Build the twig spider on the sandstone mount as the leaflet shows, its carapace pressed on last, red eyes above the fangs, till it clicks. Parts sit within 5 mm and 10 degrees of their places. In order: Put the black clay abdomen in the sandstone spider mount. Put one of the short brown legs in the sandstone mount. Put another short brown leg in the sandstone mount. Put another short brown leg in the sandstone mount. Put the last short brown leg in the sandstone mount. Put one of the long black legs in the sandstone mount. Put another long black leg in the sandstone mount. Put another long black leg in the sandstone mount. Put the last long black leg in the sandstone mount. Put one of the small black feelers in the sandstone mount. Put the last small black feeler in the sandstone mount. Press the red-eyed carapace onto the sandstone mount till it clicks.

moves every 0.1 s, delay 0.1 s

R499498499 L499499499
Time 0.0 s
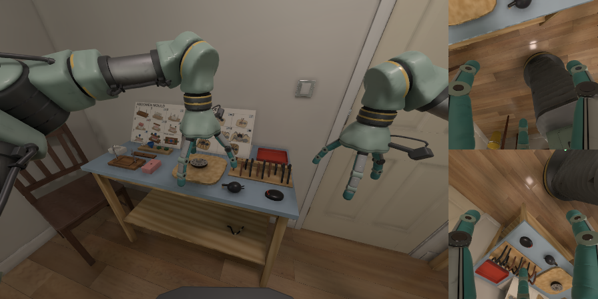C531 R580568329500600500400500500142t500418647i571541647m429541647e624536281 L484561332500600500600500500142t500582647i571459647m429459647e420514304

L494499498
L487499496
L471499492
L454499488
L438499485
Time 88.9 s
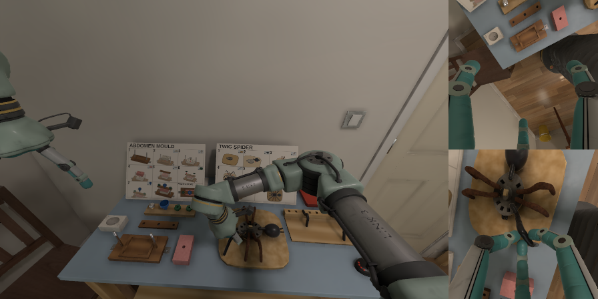C531 R505633326528594517470526408011t500486646i516509646m492503646e556560321 L400561312500600500600500500142t500582647i571459647m429459647e365527256

R501505499
R501505499
R501504499
hold
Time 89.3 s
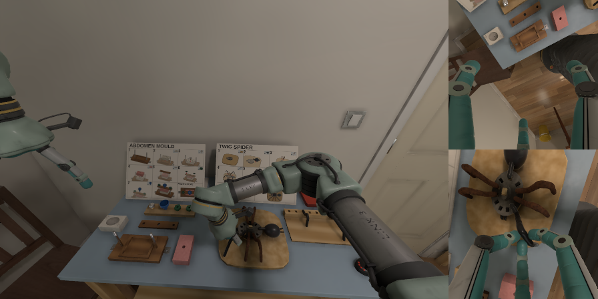C531 R505635326528594517470526408011t500486646i516509646m492503646e556562321 L400561312500600500600500500142t500582647i571459647m429459647e365527256

hold
hold
R500500499
R500502499
R501503498
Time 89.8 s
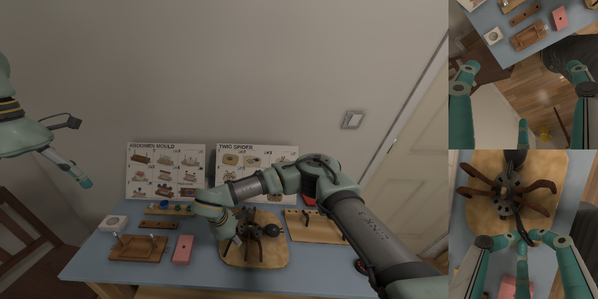C531 R505636326528594517470526408011t500486646i516509646m492503646e556562321 L400561312500600500600500500142t500582647i571459647m429459647e365527256

R501503498m502501500
Rt500498500i499500499m499503500
Rt500493501i503502500m492507501
Rt500490501i505504500m487510501
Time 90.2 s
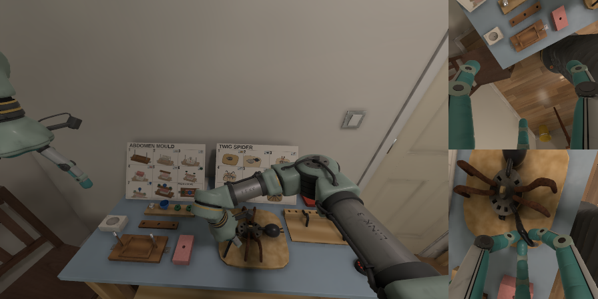C531 R504637326528594517470526408011t500486646i516509646m492503645e556563321 L400561312500600500600500500142t500582647i571459647m429459647e365527256

Ri505504500m488509501
Rt500495500
Ri502501500m497502500
hold
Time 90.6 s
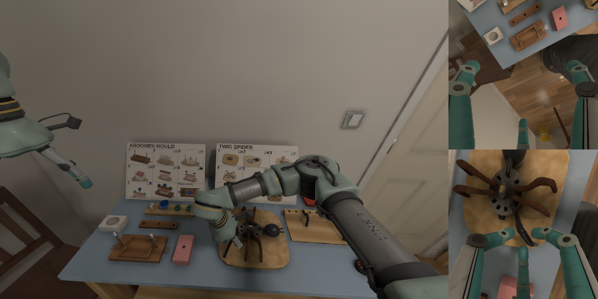C531 R504637326528594517470526408032t500476647i521512646m479512646e556563321 L400561312500600500600500500142t500582647i571459647m429459647e365527256

hold
R501497500
R500494500
R501486500
R503478500
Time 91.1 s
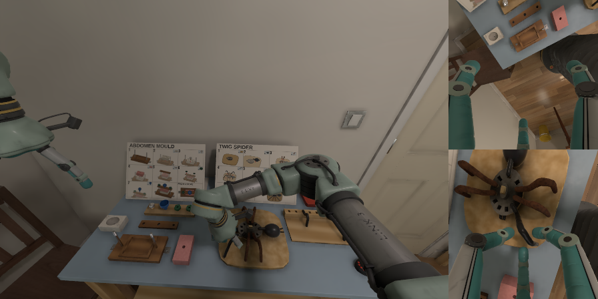C531 R504636326528594517470526408034t500475647i522513646m479513646e556563321 L400561312500600500600500500142t500582647i571459647m429459647e365527256

R514469501500497500500
R529466503500494500500t500504500i497498500m503498500
R551475507500490500500t500505500i496498500m504498500
R569488509500486501500t500505500i496498500m504498500
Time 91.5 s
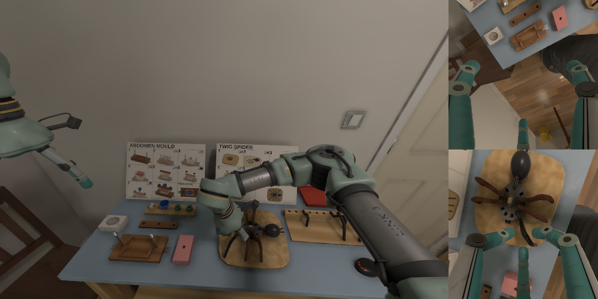C531 R510626327527594519474526407031t500477647i520512646m480512646e561556321 L400561312500600500600500500142t500582647i571459647m429459647e365527256

R581499511500484501500t500502499i498499499m502498499
R585502511501483501500t500502499i497498499m503498499
R586504511500482501500i499499500m501499500
R586503512500482501500t500502500i498499500m502499500
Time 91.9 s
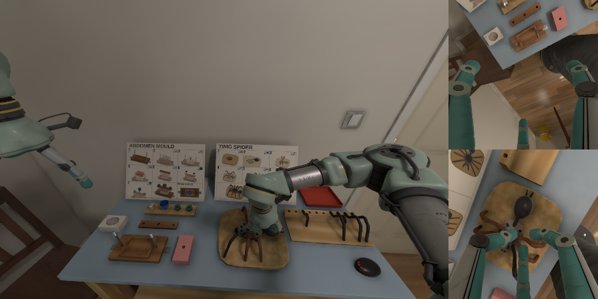C531 R537625332522595524492526404023t500481646i517510646m483510646e588551314 L400561312500600500600500500142t500582647i571459647m429459647e364527256

R587503512500482501500t500501500
R587503512501482501500t500501500
R587504512501482501500t500499501i501500501m499501501
R587504512500482501500
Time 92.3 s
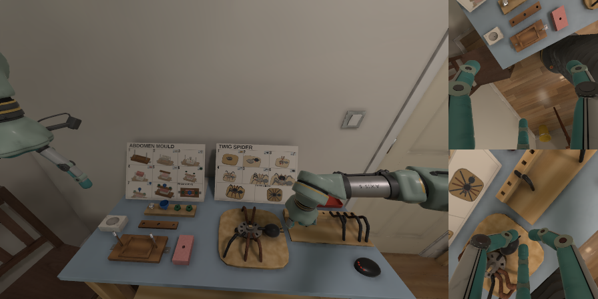C531 R567627337515595528513526404020t500482646i516509646m484509646e617552294 L399561312500600500600500500142t500582647i571459647m429459647e364527256

R587504512500482501500
R586503512500482501500t500499500
R583503512500482500500
R576502511501484500500
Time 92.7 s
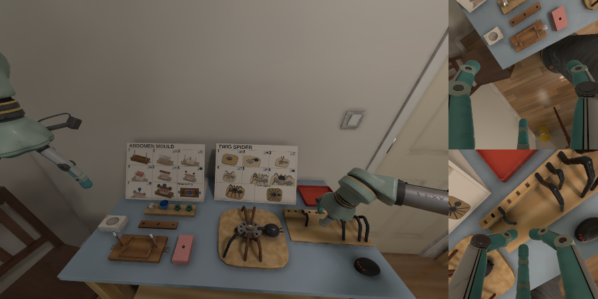C531 R597629342507595530533526409023t500481647i517509647m483510647e634555272 L399561312500600500600500500142t500582647i571459647m429459647e364527256

R558501508501487500500
R539501505501491500500
R520500502
hold
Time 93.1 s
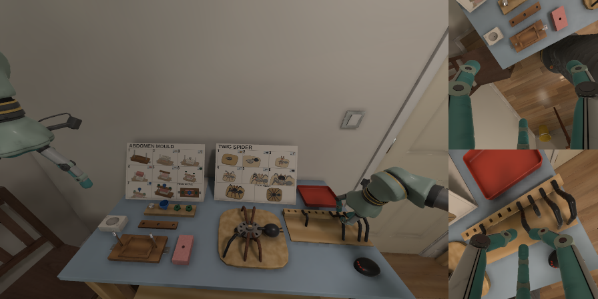C531 R616630345502595531546527415023t500480647i517509647m483510647e638558262 L399561312500600500600500500142t500582647i571459647m429459647e364527257

R501498500
hold
hold
hold
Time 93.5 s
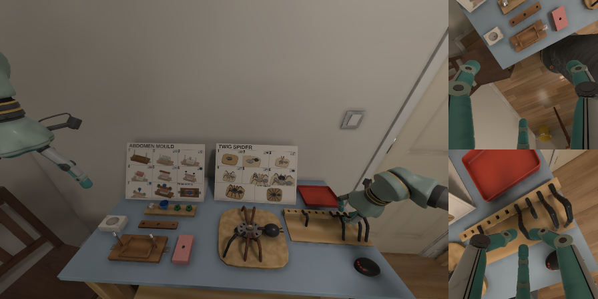C531 R618630345502595531546527415023t500480647i517509647m483510647e639558262 L399561312500600500600500500142t500582647i571459647m429459647e364527256

hold
R498498499
hold
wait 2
R499502499
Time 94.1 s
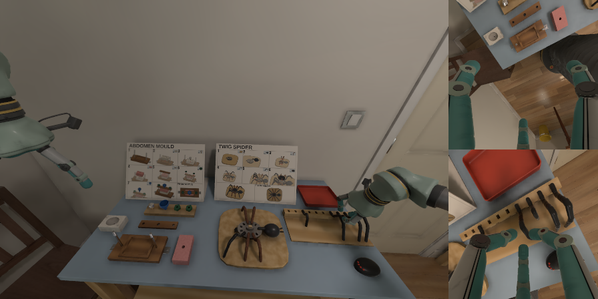C531 R617630345502595531546527415023t500480647i517509647m483510647e639558262 L399561312500600500600500500142t500582647i571459647m429459647e364527256

R499506499
R498512500e497500507
R498515500
R499516500
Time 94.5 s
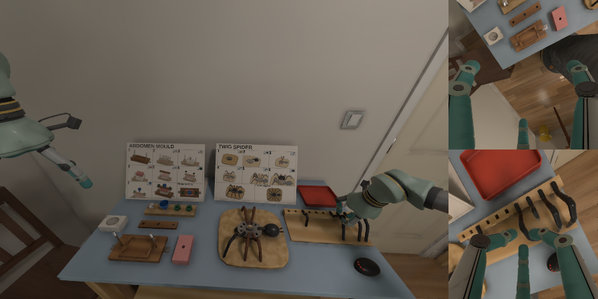C531 R617633346502595531546527416023t500480647i517509647m483510647e638558262 L399561312500600500600500500142t500582647i571459647m429459647e364527257

R500515499500500501500
R502512499
R503507499
hold
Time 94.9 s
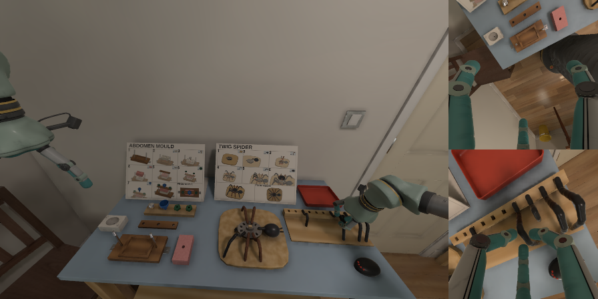C531 R617638346501595531546527415023t500480647i517509647m483510647e638559264 L399561312500600500600500500142t500582647i571459647m429459647e364527256

R501500499
hold
Rt500504500i496498500m504497500
Rt500505500i495498500
Rt500505500i495497500m505497500
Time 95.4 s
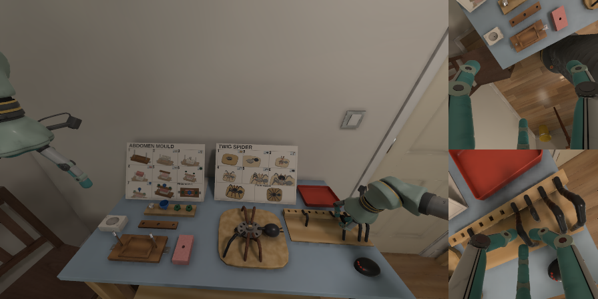C531 R617639346501595531546527415022t500481647i516509647m484510647e638560264 L399561312500600500600500500142t500582647i571459647m429459647e364527256

Rt500505500i499500500m505497500
Rt500506500m501500500
Rt500506500
Rt500506499
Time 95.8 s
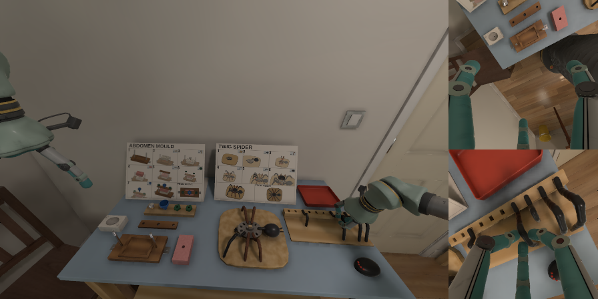C531 R617639346501595531546527416014t500486647i516509648m488506647e638560264 L399561312500600500600500500142t500582647i571459647m429459647e364527256

Rt500507499
Rt500507499
Rt500503498i494496497m504498498
hold
